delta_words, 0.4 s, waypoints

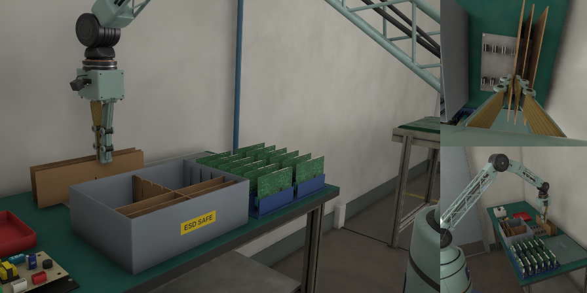R -323 297 1067, -1 100 1, -71 -1 71, 8. Base. Camera 1160, 1 24 97, 100 -2 0

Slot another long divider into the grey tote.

R right 0 close 8
